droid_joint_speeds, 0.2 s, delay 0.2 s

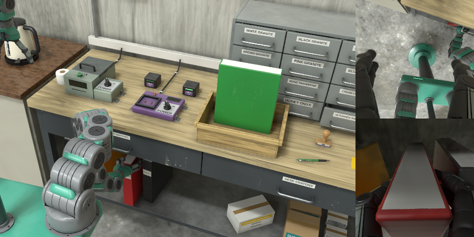R joints 10 31 -27 28 48 -33 107, 684 -183 272, 98 -7 -18, -7 -100 0, 50, tips 0 -33 145, 12 35 146, -12 35 146. L joints -5 2 4 18 -9 33 100, 493 233 879, 0 1 -100, 13 -99 -1, 126, tips 0 75 145, 12 -74 147, -12 -74 147. Camera -753 -781 1648, 79 20 -58, 26 -97 2

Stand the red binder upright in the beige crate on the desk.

[-0.56, 0.03, -0.02, 0.13, 0.67, -0.03, 0.66, 0.72, 0.000, 0.000, 0.000, 0.000, 0.000, 0.000, 0.000, 0.000, 0.000, 0.00, 0.00, 0.00, 0.00, 0.00, 0.00, 0.00, 0.00, 0.000, 0.000, 0.000, 0.000, 0.000, 0.000, 0.000, 0.000, 0.000]
